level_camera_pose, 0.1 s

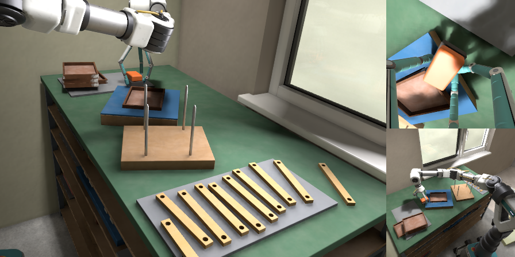R -185 430 1259, 2 99 -17, 86 7 51, 35, tips 0 -43 199, 4 13 194, -4 13 194. Base. Camera 1290, 4 44 90, 100 -8 0
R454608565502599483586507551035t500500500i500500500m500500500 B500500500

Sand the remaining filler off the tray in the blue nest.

R460608565502599483586507551020t500535492i493479493m510476492
